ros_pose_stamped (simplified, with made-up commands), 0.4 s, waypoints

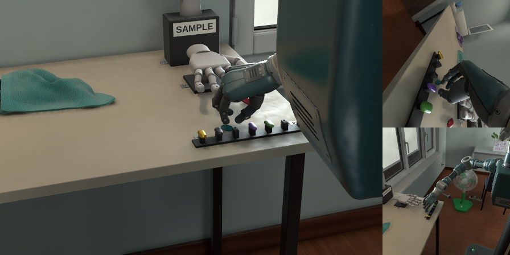R 559 54 25, 48 16 -86, -2 98 17, 7, tips 18 28 124, 21 54 125, 5 46 118, -9 33 67, -20 34 60. Base. Camera -444 301 534, 88 -15 -46, -17 -98 -2
pose: {position: {x: 0.5586, y: 0.0542, z: 0.0251}, orientation: {x: 0.011, y: 0.964, z: 0.086, w: 0.249}}
gripper: {position: 0.0069}
thumb: {thumb_x: 0.0176, thumb_y: 0.0283, thumb_z: 0.1242}
index: {index_x: 0.0212, index_y: 0.0541, index_z: 0.1251}
middle: {middle_x: 0.0046, middle_y: 0.0462, middle_z: 0.1179}
ring: {ring_x: -0.0089, ring_y: 0.0327, ring_z: 0.0673}
little: {little_x: -0.0197, little_y: 0.0339, little_z: 0.0605}
base: {forward: 0.0000, left: 0.0000, turn_left: 0.000}

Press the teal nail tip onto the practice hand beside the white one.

pose: {position: {x: 0.5543, y: 0.0611, z: 0.0263}, orientation: {x: -0.068, y: 0.974, z: 0.067, w: 0.206}}
gripper: {position: 0.0080}
thumb: {thumb_x: 0.0177, thumb_y: 0.0277, thumb_z: 0.1243}
index: {index_x: 0.0210, index_y: 0.0546, index_z: 0.1248}
middle: {middle_x: 0.0046, middle_y: 0.0465, middle_z: 0.1186}
ring: {ring_x: -0.0096, ring_y: 0.0331, ring_z: 0.0675}
little: {little_x: -0.0192, little_y: 0.0340, little_z: 0.0603}
